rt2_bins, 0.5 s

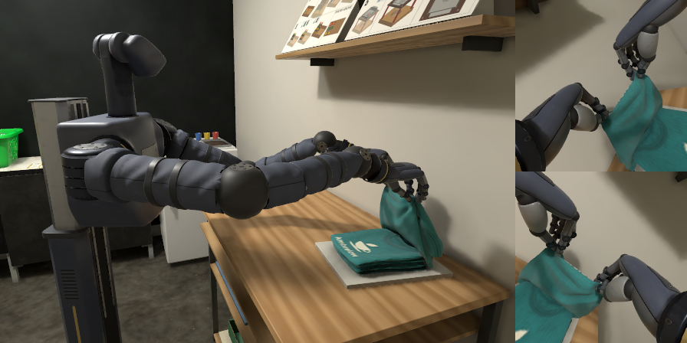R 799 -66 1013, 49 18 -86, 80 32 52, 0, tips 14 45 124, 22 57 127, 3 60 125, -12 49 122, -27 52 109. L 790 59 1013, 53 -14 -84, -76 36 -54, 0, tips 13 -45 123, 22 -50 126, 7 -55 127, -13 -47 122, -27 -49 109. Base. Camera 413 -879 1300, -1 97 -26, 100 1 -1

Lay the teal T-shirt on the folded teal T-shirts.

0 121 127 122 127 131 135 255 128 128 128 128 128 128 128 128 128 128 128 128 128 128 128 117 126 122 128 134 132 255 128 128 128 128 128 128 128 128 128 128 128 128 128 128 128 128 128 128
